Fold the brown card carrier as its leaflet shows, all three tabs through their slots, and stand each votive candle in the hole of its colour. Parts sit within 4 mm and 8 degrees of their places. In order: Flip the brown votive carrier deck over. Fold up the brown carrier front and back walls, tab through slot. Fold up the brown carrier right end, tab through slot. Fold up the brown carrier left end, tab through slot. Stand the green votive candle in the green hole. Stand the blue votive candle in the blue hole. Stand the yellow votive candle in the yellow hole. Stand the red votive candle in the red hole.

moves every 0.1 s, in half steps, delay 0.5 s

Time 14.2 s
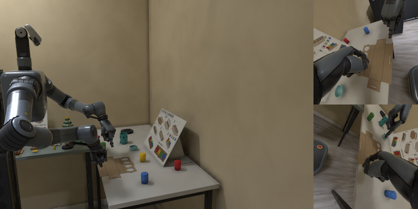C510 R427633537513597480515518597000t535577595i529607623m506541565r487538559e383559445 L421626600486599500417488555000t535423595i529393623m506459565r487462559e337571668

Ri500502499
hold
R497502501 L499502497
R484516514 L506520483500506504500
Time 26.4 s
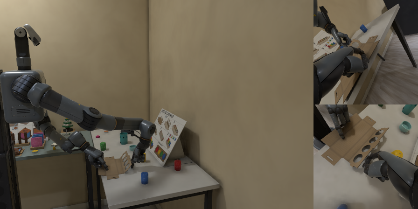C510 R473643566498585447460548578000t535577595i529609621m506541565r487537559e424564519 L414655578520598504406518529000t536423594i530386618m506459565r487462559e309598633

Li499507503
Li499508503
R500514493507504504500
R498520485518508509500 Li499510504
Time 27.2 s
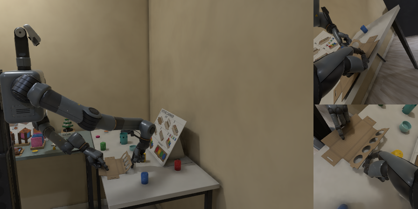C510 R473644565496586449461546580000t535577595i529609621m506541565r487537559e424565518 L414655578522598503406520528000t536423594i530385619m506459565r487462559e308598633

R477506492496500507500 L499526502t499499500
R477502495490500501500i500499501 L499530502i499513505
R478498498484498492500i500498501 L499530502505500510500
R478496498478496483500 Li499512504
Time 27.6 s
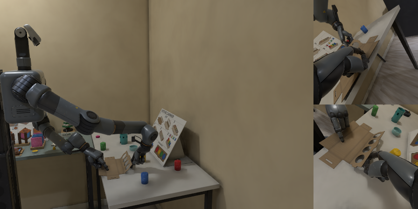C510 R471647562485592465463528589000t535577595i530612619m506541565r487537559e423568512 L414655578522598503406520529000t536423594i530387619m506459565r487462559e308598633

R475496498475500477500i500498501
R467498496477502476500i500497502e494502458 Li499513504
R463504491483502482500i500496502
R467510488 Lt500500501i499514504
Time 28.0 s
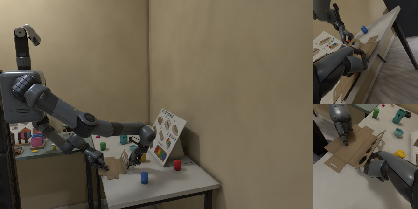C510 R466646562485590460463532587000t535577594i530613620m506541565r487537559e422569507 L414655577523597502407522528000t535423594i530388620m506459565r487462559e308598632

R474508488494500498500i500497501 Lt501500501i498515504
R478502490t501501500
R478496490
R477490492 Lt500501500i499513504
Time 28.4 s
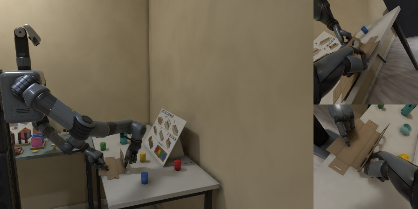C510 R461643562498586449471549583000t535577594i530611621m506541565r487537559e420570499 L414655577523597502407522528000t535422594i530388620m506459565r487462559e308598632

R473488490i500499500 Li499513504
R469490489t499500500i500499500 Lt500501499
R465494485501492506500i500500499
R464498482508492503500i500501499 Li499513504
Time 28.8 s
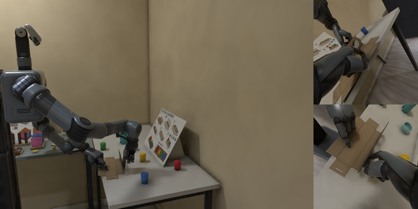C510 R459641561499585448476550583000t536577594i529609621m506541565r487537559e420570495 L414654577524597501407523529000t536422595i529391620m506459565r487462559e308597633

R478502486506494502500i500503499 Li499513504
R493504493i500501499 Lt500500501i499513504
Ri500501500
Li499512504
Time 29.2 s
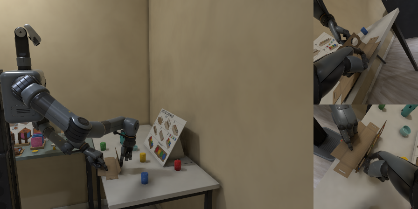C510 R454638560499586449475549583000t535578594i529607622m506541565r487537559e418570491 L414655577524597501407523530000t535423594i529391620m506459565r487462559e308597633

Ri500500501
Ri500501500
Ri500501499
Ri500502499 Lt499500500
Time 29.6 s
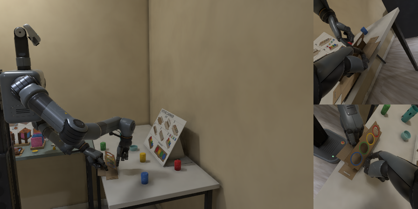C510 R452637558500588452474546585000t535578594i529610620m506541565r487537559e417570487 L414655577524597501407522529000t536423594i529390620m506459565r487462559e308597633

R503502499i500501499
R520500499502500501500
R537496498504502500500
R538484500507502500500
R527472503507500500500
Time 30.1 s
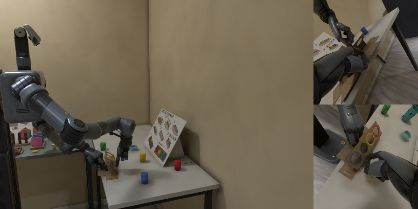C510 R452637558500588452473547584000t535578594i529610621m506541565r487537559e417570487 L414655577524597501407522529000t536423594i530390621m506459565r487462559e308597633

R507468497510500499500
R485474490513500499500i500500501
R469488485515500498500 Lt501500500
R461500482518500497500
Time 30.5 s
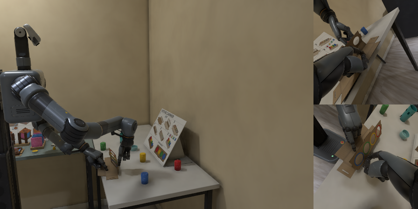C510 R456636558500589454474545586000t535578594i530611620m506541565r487537559e418569487 L414655577524597501407522529000t535423594i530390621m506459565r487462559e308597633

R460508481518500497500
R460514481518500497500i500501499
R461522482519498500500
R466528486520498499500
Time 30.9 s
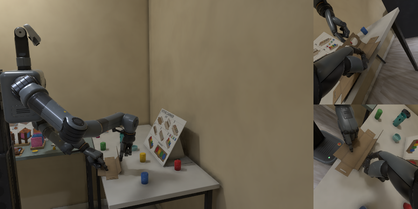C510 R455630557501592461475538589000t535578594i530611620m506541565r487537559e415568480 L414655577524597501407522529000t535423594i530390621m506459565r487462559e308597633

R474532488515498498500i500499500
R484532492512498500500
R493522496i500498501 Lt499500500
R501512498502500501500
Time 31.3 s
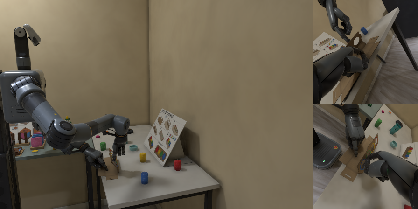C510 R445631554504597474476526594000t535578594i530611621m506541565r487537559e406569468 L414655577524597501407522529000t536423594i530390621m506459565r487462559e308597633

Ri500498501
R504504500 Lt500501501i499513505
hold
hold
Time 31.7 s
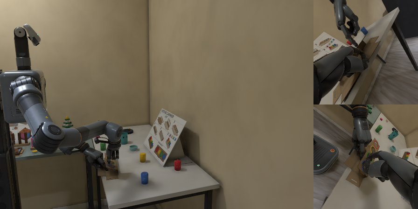C510 R440637552505599485475516595000t535578594i530611620m506541565r487537559e401570463 L414655577524597501407522529000t536423594i530390620m506459565r487462559e308597633

hold
Li499514504
R506506502i500498500 L500532507
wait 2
Ri500497501 Li499513503
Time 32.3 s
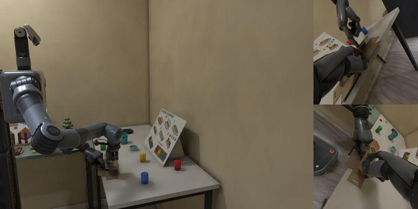C510 R440638552505599486475515596000t535578594i530610621m506541565r487537559e400570463 L414654577524597501407522529000t535423595i529390621m506459565r487462559e308597633

hold
L500530507t501500500i499511503
L497522508i499512503
L494512506507500514500
Ri500497502 L494502506507502512500
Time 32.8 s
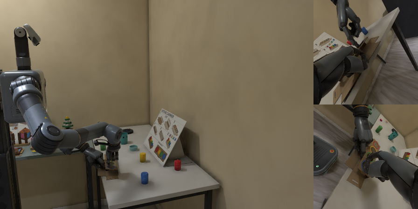C510 R440638552505599486475515596000t535578594i530610620m506541565r487537559e401570463 L414654577524597501407522529000t535423595i529391621m506459565r487462559e308597633

L491494503t499500500
Ri500498501 L479482499i499512504
Ri500499500 L469472492i499510503e489492514
L468460491i499507502e485490516
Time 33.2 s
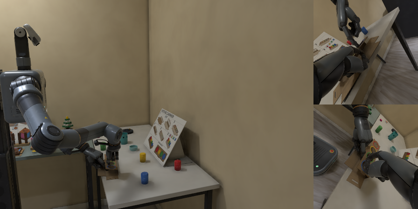C510 R440638552505599486475515596000t535578594i529609620m506541565r487537559e401570463 L414654577523597502407521529000t536423595i530389620m506459565r487462559e308597633

R498504499i500501500 L470452495i501495499e481490514
R498512496 L477448502i501490498e485490516
R496518495498498499500 L489446510501500503500i501490497e495492516
R497514498 L513460518500492512500i501493497e521502504
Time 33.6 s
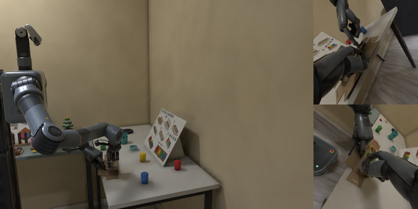C510 R440638552505599486475515596000t535578594i529608621m506541565r487537559e401570463 L411651577519598504406517531000t535423595i529399623m506459565r487462559e307596636

L534478522498482522500e549512491
R501504498500500500500i500501500 L543488523499478528500e562516481
L544488524499478528500
Ri500501499 L544488524499478528500
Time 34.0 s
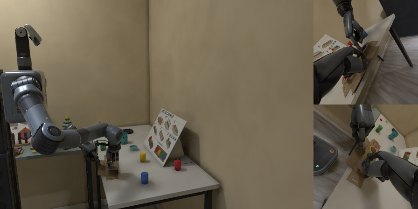C510 R440639551505599486475515596000t535578594i529610621m506541565r487537559e400570463 L405641576518598504406516531000t535423595i529395623m506459565r487462559e304594639

Ri500501499 L544488524499478528500
L543488523499478528500
Ri500499500 L543488523497478527500
L544490524497478527500
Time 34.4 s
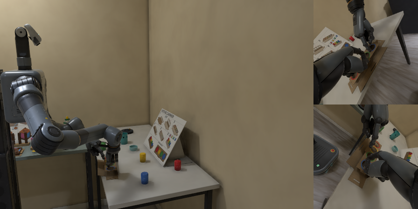C510 R440641551505599486474515595000t535578594i530610621m506541565r487537559e400570463 L411636581502600504402501518000t535423595i529391620m506459565r487462559e315597636

L543490525499478528500e578486493
L543488525499480528500e582476510
Ri500498501 L543488525497478527500e580468513
L541490524497478527500e575464510
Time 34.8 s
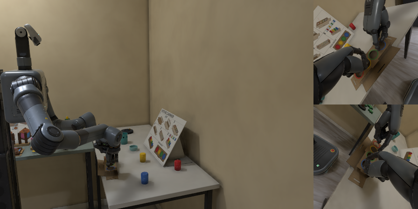C510 R440641551505599486474515595000t535578594i530611620m506541565r487537559e400570463 L419633586481598501402481502000t535423595i529390620m506459565r487462559e330598630

L540490523498480525500e568462508
L526494515500488514500e543476504
Le515492503
Ri500498501
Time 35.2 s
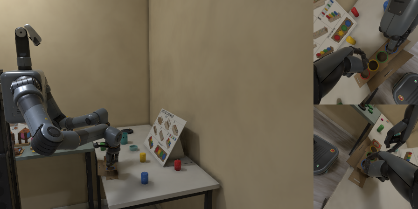C510 R440641551505599486474515595000t535578594i530611620m506541565r487537559e400570463 L428631591461592495409461488000t535423595i529390620m506459565r487462559e347593630

hold
Ri500498501 L500500500500500500500
L500500500
hold
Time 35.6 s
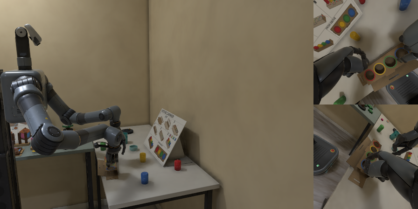C510 R440641551505599486474515595000t535578594i530611620m506541565r487537559e400571463 L434629595449585489418448478000t535423595i529390620m506459565r487462559e356588631

Lt500506508i500500501m500501504
Ri500498500 Lt497527523i500501502m500501521r500500501
Lt489564531i500503503m500474552r500499504
Lt486575520m500441553r500499505
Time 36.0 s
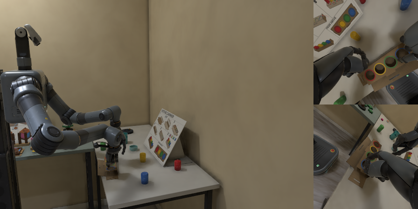C510 R440641551505599486474515595000t535578594i530610621m506541565r487537559e400571463 L434629595449585489418448478000t535423595i529390620m506459565r487462559e356588631

Lt485560505i500503501m500442535r500499504
Ri500497501 Lt491535495m500462509r500498504
Lt495516496m500480500
hold
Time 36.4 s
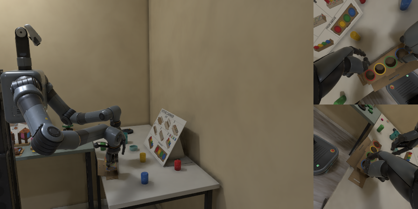C510 R440641551505599486474515595000t535578594i530610620m506541565r487537559e400571463 L434629595449585489417448478007t532449618i529390622m506460590r487462561e356588631

hold
L502508501t500491502i500502501m500504500
Ri500497501 L502518501t500484502i499507501m500511500e501496510
L502522501t500483501i499511500m500511500e502492515
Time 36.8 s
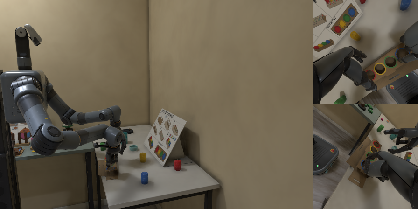C510 R440641551505599486474515595000t535578594i529610620m506541565r487537559e400571463 L434629595449585489417448478095t518510622i529397624m506400625r487460566e356588631

L502520501t500488500i499510499m500511499e503492514
Ri500497501 L502520501t500489500i499508499m500511500e500496507
L502520501t500492500i499510500m500512500
L502520501t500492500i499512500m500512500
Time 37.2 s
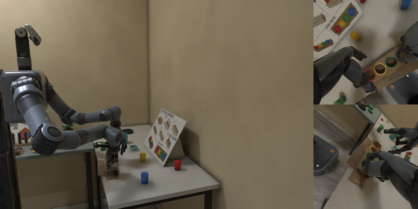C510 R440641551505599486474515595000t535578594i529609620m506541565r487537559e400571463 L434631595449585489418448478089t517504624i528400625m506399625r487460566e356588632

L502522501i500501500m500499500
Ri500498501 L502522501t500490499i500501500m500500499r500500498
L500522500t500499500i500503500m500504500r500500501
L496522500t500499500m500506500r500500499
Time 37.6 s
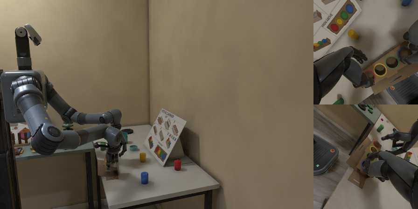C510 R440641551505599486474515595000t535578594i529609621m506541565r487537559e400570463 L434635595449585489418448478059t517489624i527413625m506413625r487460566e357587633

Ri500500501 L494522498t500504501i500501500m500501501r500500501
L492524497t500501500i500501500m500500501
L489522498t500502500m500502500
Ri500501500 L488518497
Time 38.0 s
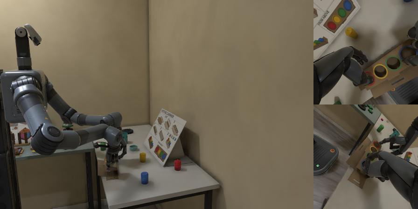C510 R440641551505599486474515595000t535578594i529608621m506541565r487537559e400570463 L435640595449585489418448478047t517481623i527418625m506417624r487460566e356587633

R497498501 L487510499
R486480500501504498500 L489506498
R471466498505510496500i500502499
R448476495508518491500
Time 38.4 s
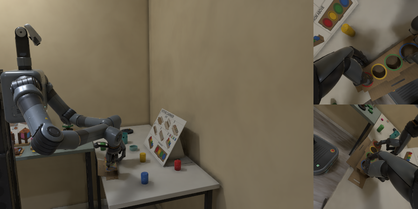C510 R440641551505599486474515595000t535578594i529609622m506541565r487537559e400570463 L433645595449585489418448478047t517484624i526421625m506420625r487460566e354589632

R428494494512526489500 Lt500499500
R418504498515528488500i500500499
R418508502515528488500i500499500
R423514517516526486500
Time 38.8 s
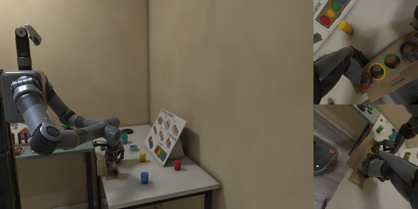C510 R437637551506599487477514596000t535578594i529610621m506541565r487537559e398569460 L431646595449586489417448478046t517485624i526422625m506422625r487460567e353589632

R429520533516526486500
R443526549513524487500 Li500499500
R456532562513522487500
R462534571513520487500
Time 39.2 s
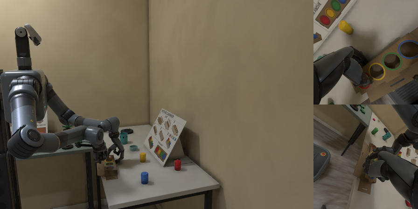C510 R421637551513599494498506600000t535578594i530610621m506541565r487537559e380570451 L431646594449585489417448478046t517485624i526422625m506422625r487460567e353589632

R464532567512518489500
R475520543507510493500
hold
Li500499500
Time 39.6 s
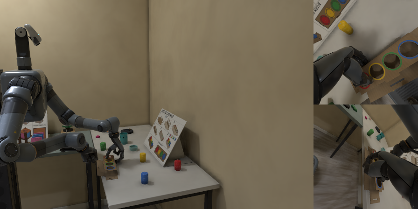C510 R409643560522598502516494599000t535578594i530610621m506541565r487537559e356583458 L431646594449585489417448478046t517485624i526422625m506422625r487460567e353589632

R503502499502500501500
hold
Lt500499500
hold
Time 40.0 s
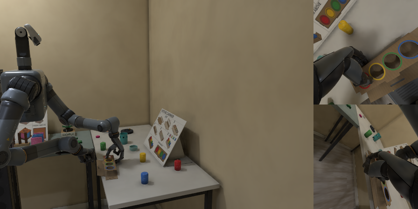C510 R403647570527596505524488596000t535578594i530610621m506541565r487537559e343589468 L431646595449585489417448478046t517485624i526422625m506422625r487460567e353589632

Li500498500
R500498500
R498496499
R496498500 Li500498501
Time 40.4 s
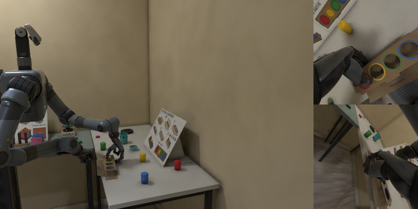C510 R403647570527596506524488596000t535578594i530610621m506541565r487537559e343589468 L431646594449585489417448478046t517485624i526422624m506422625r487460567e353589632

Lt500498500
R500500500
hold
R503504499
R504522500500498500500
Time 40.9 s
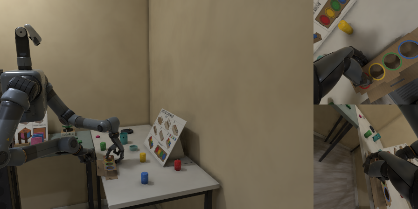C510 R403647569527596506524488596000t535578594i530610621m506541565r487537559e343588468 L431646594449585489418448478046t517485624i526422624m506422625r487460567e353589632

R507538500500496500500 Li500497500
R512538500500496500500
R518528502500496500500
R523510505 L497502501499498502500
R525494506 L493502500i500497500
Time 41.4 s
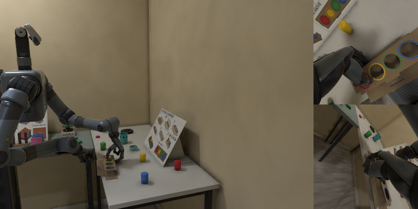C510 R403647569527596506524487596000t535578594i530610621m506541565r487537559e344589468 L431646594449585489417448478046t517485624i526423625m506422625r487460567e353589632

R522482507 L491502499499496502500t501499500
R520476506 L491504499
R522476507
R526480507 Li500501500
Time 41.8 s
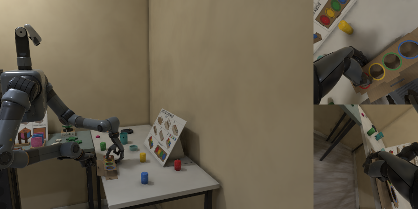C510 R406654570527596507521488597000t535578594i530610621m506541565r487537559e348590469 L431646594449585489418448478046t517484624i526422625m506422625r487460567e353589632

R528488508i500501499 Lt500501500
R526496507 Li500502499
R518500505 Lm500503500
Ri500502499 Li500502500
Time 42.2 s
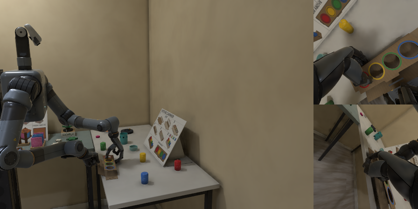C510 R411651571527596507520488597000t535578594i529609621m506541565r487537559e353590469 L430646594449585487418448476047t517483624i527420625m506420625r487460567e352590633

Li500502500m500503500
hold
Li500503500m500504499
Rm500499500
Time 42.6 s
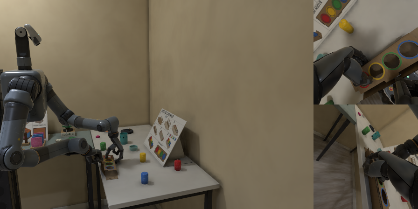C510 R415649573527596507520487597000t535578594i529609621m506541565r487537559e357591469 L430646594449585488418448476047t517484624i527420624m506420625r487460567e352590633

Ri500501500 Lm500505499
R508500503501502503500
R512502503501504506500 Li500503500
R512502503501504503500i500502499
Ri500503499m500501500 Lm500506499
R507500500 Lt500501500
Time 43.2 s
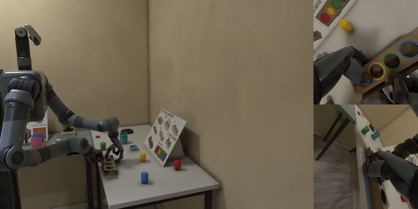C510 R416648573527596507520487597000t535578594i529609620m506540565r487537559e357591469 L430646594449585488418448476047t517485624i526421624m506421625r487460567e352590632

Ri500504499 Li500504500
Lm500507499
Ri500504498m500500501 Li499505500
L492504497501500498500t500496500i500503500m500504499
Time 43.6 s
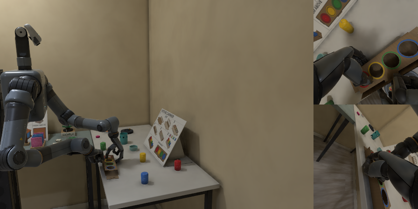C510 R416649573525597508520487597000t535578594i529608621m506540564r487537559e359591470 L430646594449585488418448476047t517484624i527421625m506420625r487460567e352590633

R509500501i501505498 L491504496503500488500t500493500i500504500r500500498
R509502501 L486504496503502476500r500500497
R512500503 L486506496504502472500
R516496505 L486510496505500474500r500500497
R517494506 L489512495504500486500t500496499r500500497
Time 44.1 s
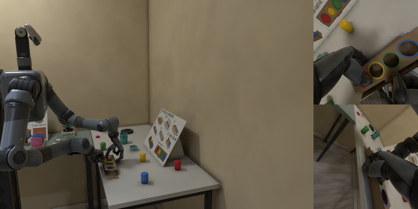C510 R416649573525597508520487597000t535578594i529609621m506540564r487537559e359591469 L430646594450586488418449476048t517485623i526421625m506420625r487460567e351590633

R520494506i501506497 Lt501497500i500504500m500503500
R520494506i501507497 Lt501499500i500503500m500502500r500499498
Lt501501501
Ri501508497 Lt501501500r500499500
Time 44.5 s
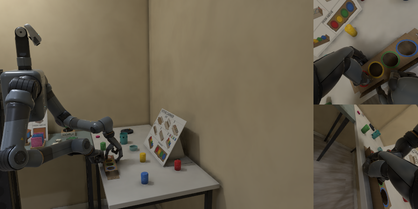C510 R417650573524597507520488597000t535578594i529608622m506540565r487537559e360591470 L430645594467594491409466475044t516481623i527420625m506421624r487460563e343592636

Ri501509496
Lt501500500
Ri501509496 Lt501498500i500506499m500505499r500500499
Ri501510496
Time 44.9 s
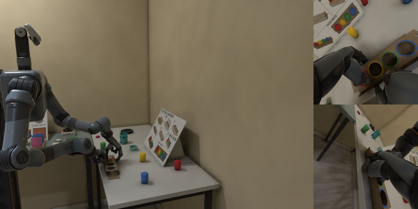C510 R418649574524597507519488597000t535578594i529608621m506540565r487537559e362591470 L430645594469595492409468474045t516480623i527419625m506419625r487459560e343593636

Lr500501500
Ri501510495 Lr500500501
Ri501510495
Ri501511495
Lr500500501
Rm500500499
Ri501511495
hold
R508494503
R496494495503504499500i501512495 Lt501501501i500504500m500504500r500500501
R485490486i501511495 L489518498t501504501i500503500m500502500r500501503
R485478476i501508496 L493520500498500506500t501506501i500501500m500501500r500501505
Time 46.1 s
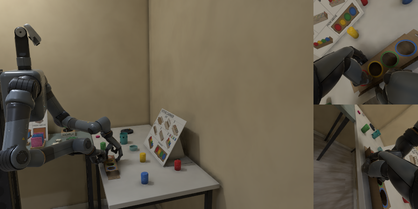C510 R418649573525597506520489597000t535578594i529609621m506540564r487537559e362592470 L430645594469595492409468474045t516480623i527419625m506419624r487459562e343593636

R493466470502502501500i500503498 L499520502498498511500t501505501
R511464469i500499500 L503518502498496511500t501505501m500499500
R526470471i500498501m500500501 L505516503498498511500
R537484476i499494503
R541498481i499492504
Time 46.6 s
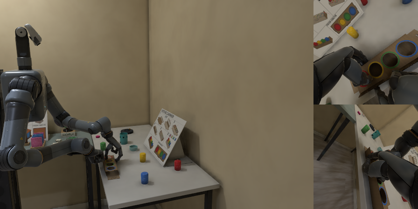C510 R416647571525597507520488597000t535578594i530619617m506540564r487537559e359590467 L430645594467594491409466475046t516483623i527420625m506421624r487460565e343592635

R533510486 L496508500t502498500
R523520491
R512526496 Lt502497500
R503524499
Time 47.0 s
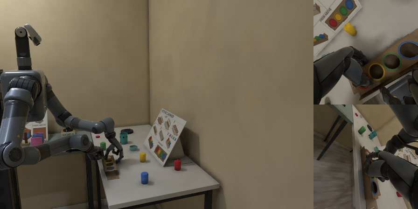C510 R420641564525597507520487597000t535578594i530617618m506540565r487537559e362585461 L431647594460591489413459474053t516489624i526421624m506420624r487460567e347592634

R499516502 L497508501500498500500t502496500i500499500
Ri500499500
Lt502495499
Lt502495500i500499501
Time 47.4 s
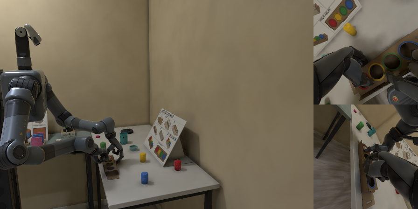C510 R426645562525597507521487597000t535578594i530611621m506540565r487537559e366584460 L431647594461591489412459474053t516489624i527421624m506420624r487460567e347592634

Ri500498501
Lt502494500
R498508499 L498510499501500498500
R497502498i500497501 L498512499504500491500i500498500
